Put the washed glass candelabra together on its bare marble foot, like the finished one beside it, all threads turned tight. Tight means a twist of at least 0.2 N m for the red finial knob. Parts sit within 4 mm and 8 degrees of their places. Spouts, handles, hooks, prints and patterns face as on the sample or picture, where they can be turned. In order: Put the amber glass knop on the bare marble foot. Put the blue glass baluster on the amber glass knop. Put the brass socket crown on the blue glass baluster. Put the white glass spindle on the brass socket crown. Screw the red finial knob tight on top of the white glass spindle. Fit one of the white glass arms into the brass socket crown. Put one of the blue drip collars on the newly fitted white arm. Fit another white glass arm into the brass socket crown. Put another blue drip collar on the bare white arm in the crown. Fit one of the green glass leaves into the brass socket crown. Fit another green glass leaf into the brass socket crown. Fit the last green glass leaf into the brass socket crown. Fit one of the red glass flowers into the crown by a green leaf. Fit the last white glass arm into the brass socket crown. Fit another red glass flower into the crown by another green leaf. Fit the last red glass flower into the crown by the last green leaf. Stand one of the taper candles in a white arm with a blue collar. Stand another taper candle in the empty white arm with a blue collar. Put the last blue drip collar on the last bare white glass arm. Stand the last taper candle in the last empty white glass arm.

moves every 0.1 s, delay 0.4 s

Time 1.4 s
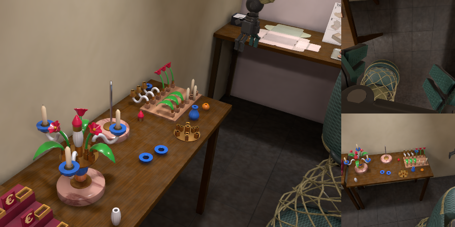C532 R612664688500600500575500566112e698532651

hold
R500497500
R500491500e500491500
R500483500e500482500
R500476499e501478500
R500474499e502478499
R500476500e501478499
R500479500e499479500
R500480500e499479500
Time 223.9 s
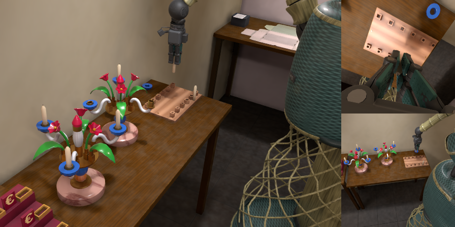C532 R515661628502600501533499594007e589519667

R462479466500500500500
R463480466
R463481466e479511474
R462482466500500500500e477513474
R462483466e477514472
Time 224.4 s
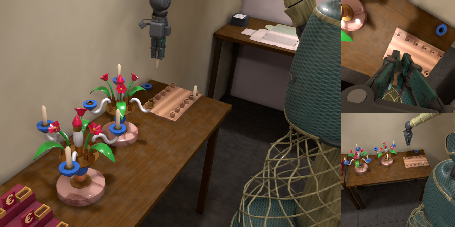C532 R495648610502600500534499594007e580521656

R462485465e477516470
R463487463500501500500e476519468
R462488463
R462491462
R462493461
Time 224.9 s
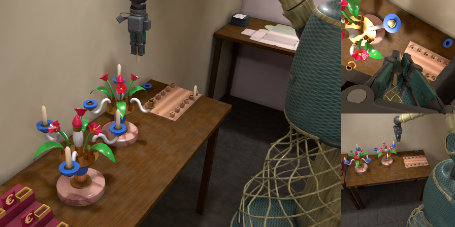C532 R475638590503600501534498594007e568527639

R463496461
R464500461500500500500
R464506460
R465512459
R471519460
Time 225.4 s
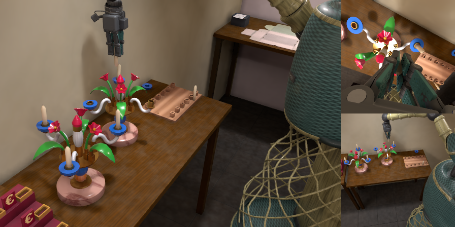C532 R455631569504600501534497594007e555540619

R479527463500501501500
R488530471
R497529481
R502520491
R502508497500500500500
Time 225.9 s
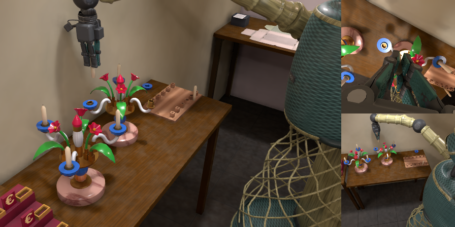C532 R437635546505600501534497594007e543567593

hold
hold
hold
hold
hold
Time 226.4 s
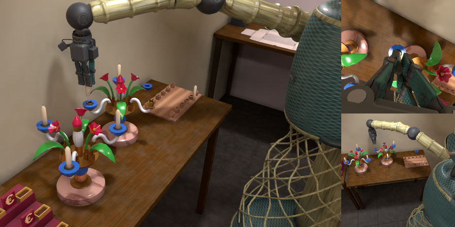C532 R435647536505600501535497594007e541580584

R501499501
hold
hold
hold
hold
